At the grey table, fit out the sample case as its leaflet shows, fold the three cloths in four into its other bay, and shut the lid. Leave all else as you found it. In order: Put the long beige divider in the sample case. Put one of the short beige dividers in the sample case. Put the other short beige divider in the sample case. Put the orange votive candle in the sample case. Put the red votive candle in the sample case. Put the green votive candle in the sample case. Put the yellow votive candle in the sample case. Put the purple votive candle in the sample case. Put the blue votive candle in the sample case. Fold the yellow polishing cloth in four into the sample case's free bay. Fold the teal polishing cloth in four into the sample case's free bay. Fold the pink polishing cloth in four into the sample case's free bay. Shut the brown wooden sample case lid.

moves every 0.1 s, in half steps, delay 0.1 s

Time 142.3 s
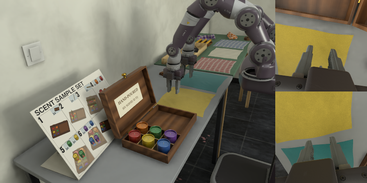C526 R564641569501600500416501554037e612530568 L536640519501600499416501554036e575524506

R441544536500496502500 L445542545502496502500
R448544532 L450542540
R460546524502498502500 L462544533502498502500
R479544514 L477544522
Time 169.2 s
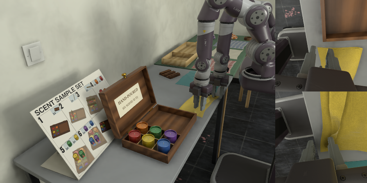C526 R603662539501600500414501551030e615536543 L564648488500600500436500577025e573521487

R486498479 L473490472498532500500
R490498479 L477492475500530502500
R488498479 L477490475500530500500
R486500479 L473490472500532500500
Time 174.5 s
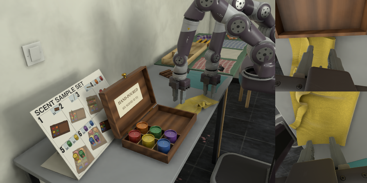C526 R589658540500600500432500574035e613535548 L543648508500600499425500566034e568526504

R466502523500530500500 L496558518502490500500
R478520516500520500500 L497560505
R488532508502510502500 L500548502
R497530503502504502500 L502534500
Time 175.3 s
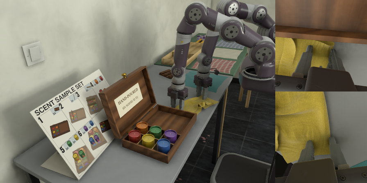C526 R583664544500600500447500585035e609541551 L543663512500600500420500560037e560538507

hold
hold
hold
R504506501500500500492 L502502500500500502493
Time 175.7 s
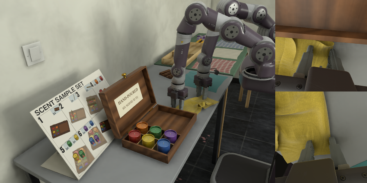C526 R583664544500600500448500585035e609541551 L543663512500600499420501560034e560538507

hold
hold
hold
R504506501500500502493 L502502500500500500492
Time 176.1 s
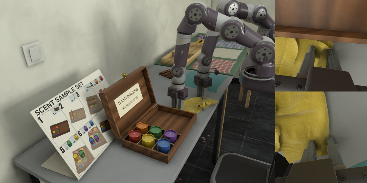C526 R583664544501600500448501585027e609542551 L543663512500600499420500560027e560538508

hold
hold
hold
R502506502502500500491 L502502500500500500493
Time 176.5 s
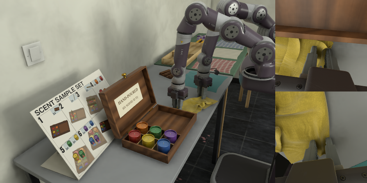C526 R583664544500600499448501585021e609541551 L543663512500600499420500560020e560538508

hold
R504506501
hold
R504506501500498500496 L502502500500500500495
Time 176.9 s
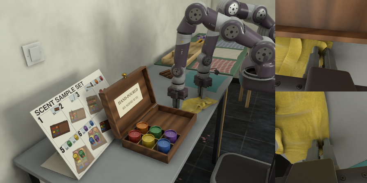C526 R583664544500600500448500585013e609541551 L543663512500600499420500560013e560538508

hold
hold
hold
L504502499500500500495
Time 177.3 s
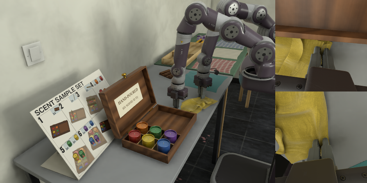C526 R583664544500600500447500585008e609541551 L542663512500600499420500560008e560538508

hold
hold
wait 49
R505494503500496500500 L502494500500506498500
R505478505500494500500 L502484502500514498500
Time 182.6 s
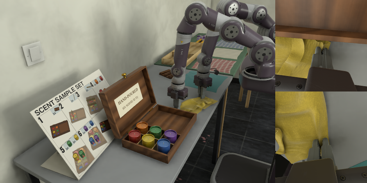C526 R583664544501600500447500585008e609541551 L542663512500600499420500560002e560538508

R504456509500490502495 L501470506500522500500
R506440511500488502500 L502458511500528502500
R508434510 L501448513500530502500
R509432508 L501442513500528500500
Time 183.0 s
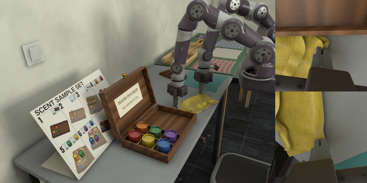C526 R583656546500600500442500581002e612535552 L542658513500600499429500571002e563534508

R507432508 L499438512500520498500
R507432508500502498500 L499438514500512498500
R507434508500504498500 L501438513500506500500
R507434508500506500500 L501438513500504500500
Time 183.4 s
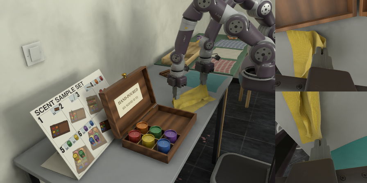C526 R584640547500600500442500581002e622522556 L541644516500600500441500581002e572523506

R507440508 L501438513500504500500
R505446505500504500500 L501440513500506500500
R505458505 L502446511
R503470503 L500452508500502498500
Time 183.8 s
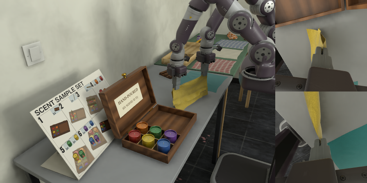C526 R585628549500600500445500583002e629515558 L541632518499600500444500583002e579516505

R503484503500502500500 L500462508500502500500
R502494500 L501474506500502500500
L503486503
hold
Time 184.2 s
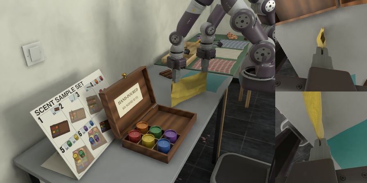C526 R585625549500600500446500584002e630514558 L541625519499600500445500584002e582513504

hold
L502498500
hold
hold
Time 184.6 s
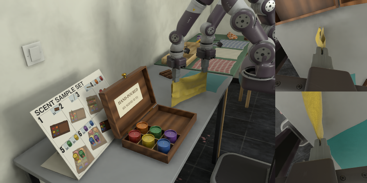C526 R585625549500600500446500584002e630514558 L541625520500600500445500584002e583513504

hold
hold
hold
hold
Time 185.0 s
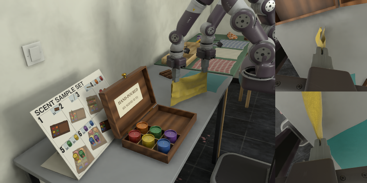C526 R585625549500600500446500584002e630514558 L541625520500600500445500584002e583513504

hold
hold
hold
hold
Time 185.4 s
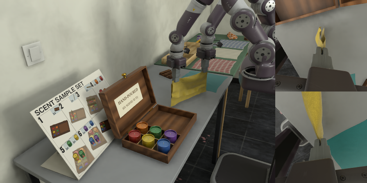C526 R585625549500600500446500584002e630514558 L541625520500600500445500584002e583513504

hold
hold
hold
hold
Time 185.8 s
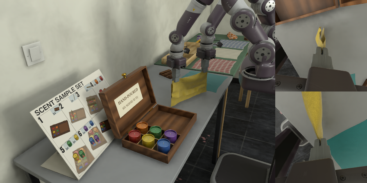C526 R585625549500600500446500584002e630514558 L541625520500600500445500584002e583513504

hold
R489496514500494500500 L497496505500494500500
R476494527500486500500 L491494512500488500500
R460494543500480500500 L486492517500482500500
R450492551502476500500 L481492521500478500500
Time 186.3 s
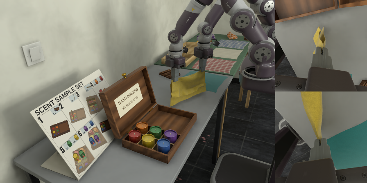C526 R580625554500600499438501579002e627516561 L539624521500600500439500579002e582514505

R447490556502476500500 L479490522500474500500
R447490556502474500500 L478490524500474500500
R447490554502474502500 L481490522500474500500
R450490551502476502500 L483490521500476500500
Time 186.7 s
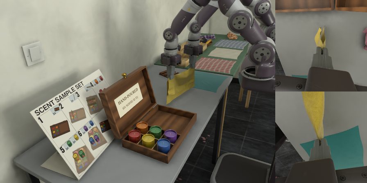C526 R570623564501600500426501568002e623519565 L534622526500600499427501568002e580515507

R457492546502480502500 L486492517500480502500
R465492538500482500500 L486492515502484502500
R476494527500488500500 L492494510502488500500
R486498517502492502500 L497496505500490500500
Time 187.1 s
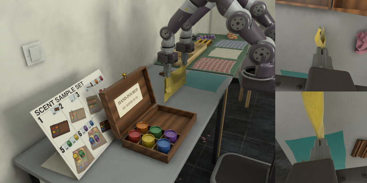C526 R561622573501600499417501556002e618523570 L531621529500600500418500557002e579517508

R499506504502494502500 L506506499
R514516493 L518516492
R528530486 L530528484500498500500
R535538481 L537538479
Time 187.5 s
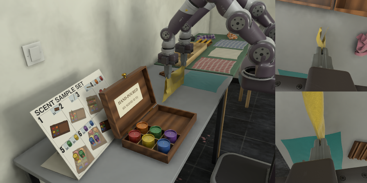C526 R561624573500600500416500554002e617525570 L532624528500600499416500554002e579517509

R537542479500498500500 L540542478500498500500
R539542480 L540542478500498500500
R539544480498498500500 L540542478
R537544479 L542544476500498500500
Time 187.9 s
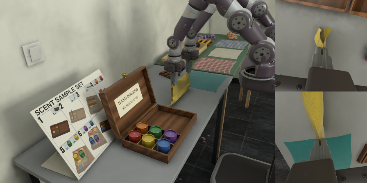C526 R568634569500600500415500553002e617525568 L540633524500600500415500553002e578518508

R537542479500498500500 L542542478
R539542480 L540542478500498500500
R539542480500498500500 L540542476
R540542478 L542542476
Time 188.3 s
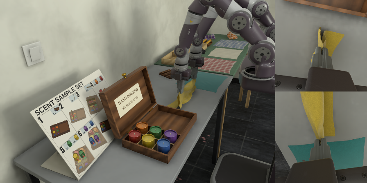C526 R576643565500600500415500552002e616527566 L548642519500600500415500552002e575520509

R542540478 L542540476
R542540478 L542540476500498502500
R537534479 L538534477
R533530480 L533528480
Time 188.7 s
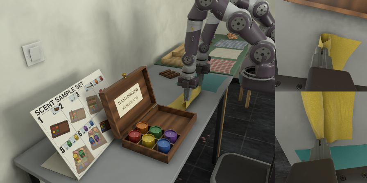C526 R585653559500600500414500552002e614531562 L558652514500600500414500551002e571526509

R532528482e486512487 L530526484498500500500
R532528482 L532528482
R532528482 L533530480
R530526486 L528526484
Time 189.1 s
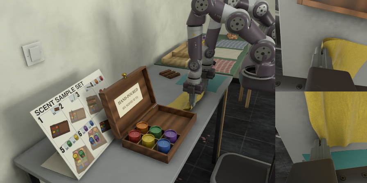C526 R591659556501600500414500552002e612534558 L564658510500600499414500551002e567531510

R521516488 L523516489
R511508494 L513508495e581516466
Le585510465
Le587508466
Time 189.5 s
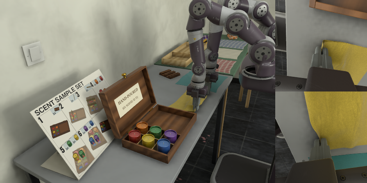C526 R594662554500600500414500552002e611536557 L567661508500600499414500551002e565533510

L502500500e585508465
hold
hold
L507500497
L511500496500500500518
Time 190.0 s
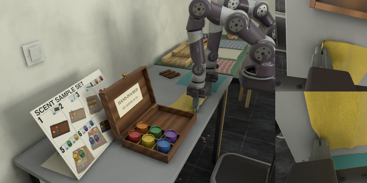C526 R594662554500600500414500552002e611536557 L567661508500600499414500551002e565533510

L514500493
L516498491500500500523
L519498490
L521498490500500500504
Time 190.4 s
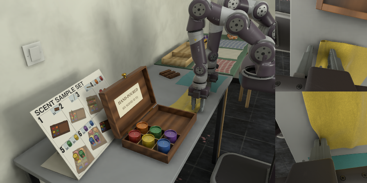C526 R594662554501600500414500552002e611536557 L569661507500600499414501551036e565534510

L523498489
L521496488
Re498500500 L516486491e514488491
L509476498500500500496e522476492
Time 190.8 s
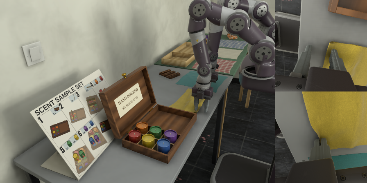C526 R594662554501600500414500552002e611536557 L573661505500600500414500551040e565534508

L494468507e526466495
L483466513
L485478511
hold
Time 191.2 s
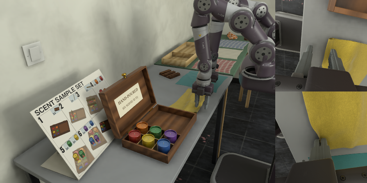C526 R594662554500600500414500552002e611536557 L572655505500600500414500551036e570528507

hold
hold
hold
hold
L490504506
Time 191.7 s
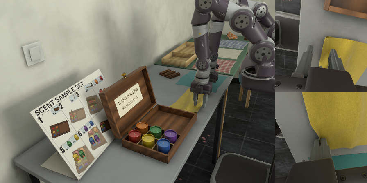C526 R594662554500600500414500552002e611536557 L571654506500600500414501551036e570527507

L479510512
L476516515
L478520516
L485526511
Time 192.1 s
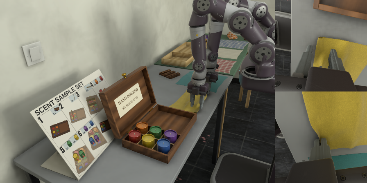C526 R594662554500600500414500552002e611536557 L566658509501600499414501551036e568530509

L493530505
L500524502
L502516500
L502508500
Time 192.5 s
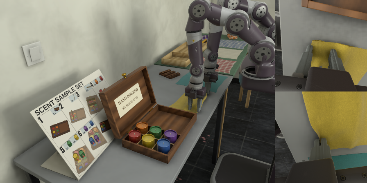C526 R594662554501600500414500552002e611536557 L565663509501600499414501551036e565536510

hold
L502502500500500500497
L502502500500500500509
R502498500
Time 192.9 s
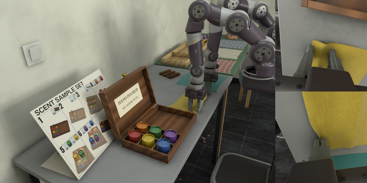C526 R594662554500600500414500552002e611536557 L565663509500600500414500551035e565536510

hold
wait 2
L502502500500500500490
L502502500500500500490
L502502498500500500503
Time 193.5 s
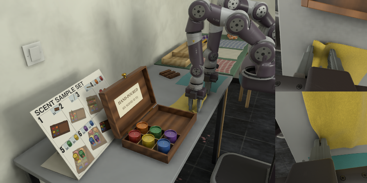C526 R594662554500600500414500552002e611536557 L565663509500600500414500551026e565536510

hold
hold
L502502500500500500490
L502502500500500500490
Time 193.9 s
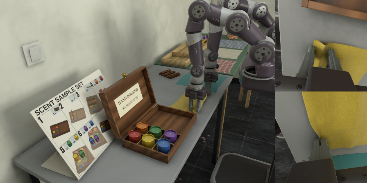C526 R594662554500600500414500552002e611536557 L565663509500600500414500551029e565536510

hold
L502502500500500500503
L502502500500500500494
L502502500500500500490
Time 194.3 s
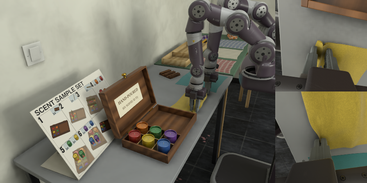C526 R594662554500600500414500552002e611536557 L565663509500600500414500551022e565536510

hold
hold
L502502498500500500496
hold
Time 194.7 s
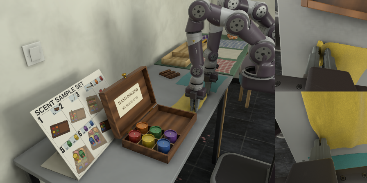C526 R594662554500600500414500552002e611536557 L565663509500600500414500551008e565536510

hold
hold
L502502500500500500495
hold
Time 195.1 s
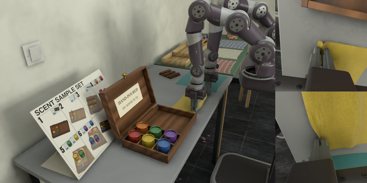C526 R594662554500600500414500552002e611536557 L565663509499600500414500551003e565536510

hold
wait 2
R498490502 L502490500
R494478501 L498476500
R489462502 L494454501
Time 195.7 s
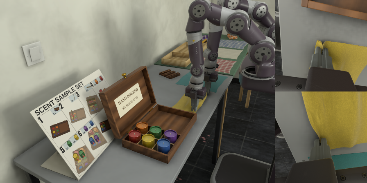C526 R593660554500600500414500552002e612534557 L564661509499600500414500551003e566534510

R487454503 L491440502500502500500
R489458502500502500500e513482505 L489446504500504498500e518452492
R492468498500506500500e514480503 L489462506500506498500
R493474496500506500500 L487472505500506500500
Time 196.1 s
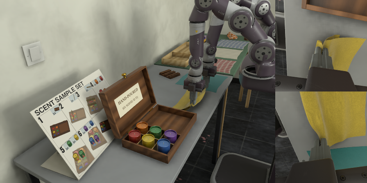C526 R590651554500600500415500553002e615528558 L562651510500600500415500553003e570524507

R495474497500506500500 L487472503500506502500
R493466494500510500500 L481462504498510500500
R490454490500516500500 L470452508498516500500
R486446487500520500500 L461444512500520500500
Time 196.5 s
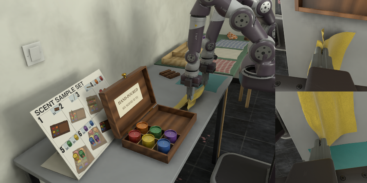C526 R588644553500600500420500560002e619524558 L557644511500600499420501560003e575519505

R487442485500522500500 L454442513500522500500
R487444485498522500500 L456444513500522500500
R487444485498522500500 L459444512500522500500
R488448487500520500500 L461448512500520500500
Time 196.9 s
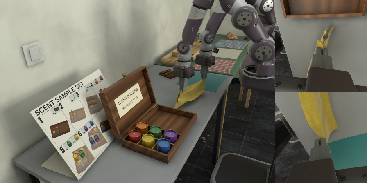C526 R585633550500600500430500572002e624518557 L547632513500600500430501572003e580513503

R490456488500518500500 L465454511500518502500
R492466490500514500500 L474464509500514502500
R495474493500510500500 L482472506500512500500
R499482496500506500500 L489482504
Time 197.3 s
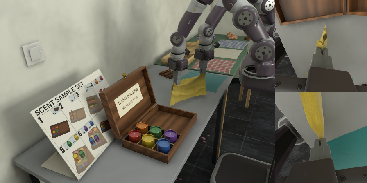C526 R582625548500600500438500579002e628515557 L541624515500600499439500579003e582511502

hold
hold
hold
hold
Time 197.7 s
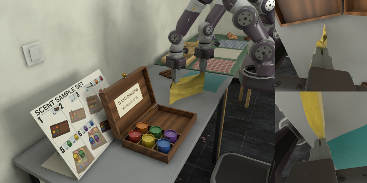C526 R582624547500600500439500579002e628514557 L540623515500600499439501579003e582511502

hold
hold
R504498501
hold
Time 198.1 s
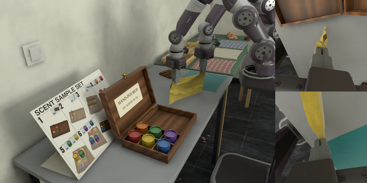C526 R582624547500600500439500579002e628514557 L540623515500600499439501579003e582511502

hold
hold
hold
hold
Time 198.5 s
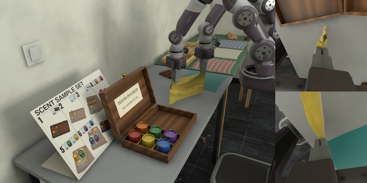C526 R582624547500600500439500579002e628514557 L540623515500600499439501579003e582511502

hold
hold
hold
hold
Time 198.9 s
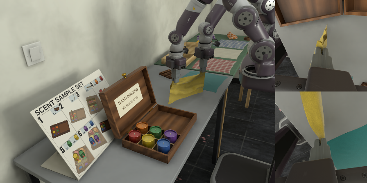C526 R582624547500600500439500579002e628514557 L540623515500600499439501579003e582511502

hold
hold
hold
hold
hold
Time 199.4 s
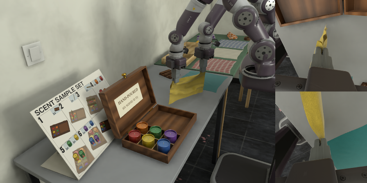C526 R582624547500600500439500579002e628514557 L540623515500600499439501579003e582511502

hold
R502498511500508500500 L500498518500506502500
R502498521500514500500 L495498540500514502500
R504500529500518500500 L491498561500520500500
R505500536500522502500 L488500573502522500500
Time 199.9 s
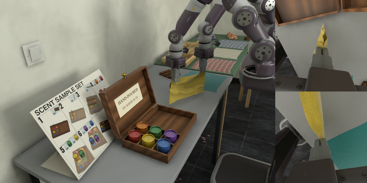C526 R582624549501600500443500582002e628514558 L539623518499600499443500582003e582512504

R502500539500524502500 L487500579502524500500
R502498539500524500500 L487498581502524500500
R504498538500524500500 L487498581500526500500
R504500538502526500500 L487498579502526500500
